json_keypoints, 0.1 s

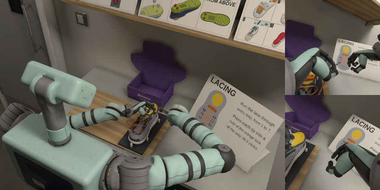R 538 -156 152, 5 34 -94, 97 -23 -3, 3, tips 14 28 91, 15 51 92, 6 36 63. L 514 -62 186, 18 -88 -44, -97 -9 -21, 0, tips 14 -32 91, 16 -44 92, 5 -37 53. Base. Camera -366 -492 1150, 66 37 -65, 49 -87 0
{"right": {"points": [532.7, -196.6, 264.6, 527.0, -153.2, 152.3, 549.4, -158.3, 151.5], "thumb": [14.2, 28.3, 90.6], "index": [14.9, 51.3, 91.6], "middle": [5.6, 36.5, 62.6]}, "left": {"points": [492.6, 43.3, 238.9, 504.0, -63.1, 183.6, 523.4, -61.3, 187.8], "thumb": [14.5, -32.2, 90.7], "index": [15.7, -43.9, 92.3], "middle": [5.1, -37.0, 53.0]}, "base": [0.0, 0.0, 0.000]}

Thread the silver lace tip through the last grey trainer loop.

{"right": {"points": [532.8, -196.1, 264.5, 526.9, -152.7, 152.2, 549.6, -157.9, 151.4], "thumb": [14.1, 28.4, 90.6], "index": [14.7, 51.2, 91.4], "middle": [5.5, 36.5, 62.8]}, "left": {"points": [488.5, 56.6, 238.2, 500.3, -55.8, 196.6, 519.8, -53.5, 200.8], "thumb": [16.6, -44.1, 83.6], "index": [17.6, -32.4, 84.2], "middle": [5.0, -37.1, 53.0]}, "base": [0.0, -0.1, 0.000]}
